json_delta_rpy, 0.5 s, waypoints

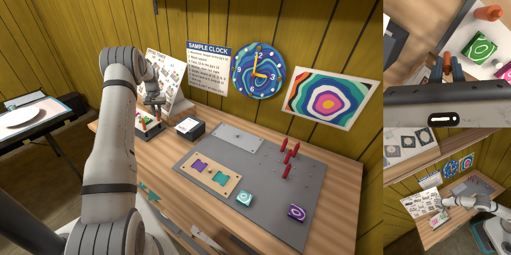R 448 564 106, 1 1 -100, -80 60 0, 16. Camera 114 -206 660, 46 63 -63, 79 -61 -4

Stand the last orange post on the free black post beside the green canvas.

{"arm": {"position": {"x": -0.6, "y": -1.1, "z": 0.8}, "rotation": {"roll": -0.6, "pitch": -0.1, "yaw": 0.0}, "grip": 0.28}}
